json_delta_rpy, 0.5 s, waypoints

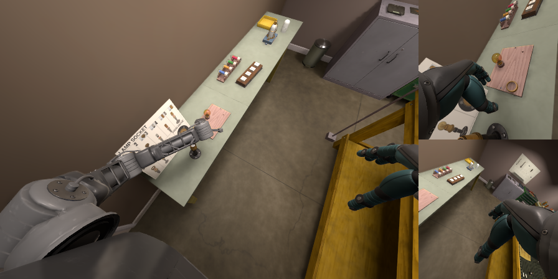R 421 -184 1467, 0 0 -100, 100 0 0, 96, tips 15 -12 123, 21 106 124, 4 106 125, -13 107 122. L 526 295 1001, 0 -1 -100, -66 -75 0, 58, tips 15 -10 125, 23 -84 125, 6 -83 126, -10 -40 66. Base. Camera 210 35 1747, 35 24 -91, 57 -82 0

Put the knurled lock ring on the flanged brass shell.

{"right": {"position": {"x": 0.0, "y": -0.1, "z": 0.1}}, "left": {"position": {"x": 63.7, "y": -0.5, "z": -74.2}, "rotation": {"roll": 0.7, "pitch": 0.4, "yaw": 3.9}, "thumb": {"thumb_x": 0.1, "thumb_y": 0.3, "thumb_z": -0.7}, "index": {"index_x": 0.2, "index_y": -0.6, "index_z": 0.9}, "middle": {"middle_x": 0.0, "middle_y": 0.1, "middle_z": 0.0}, "ring": {"ring_x": 0.0, "ring_y": 0.0, "ring_z": 0.1}}, "base": {"forward": 0.2, "left": 0.2, "turn_left": 0.0}}
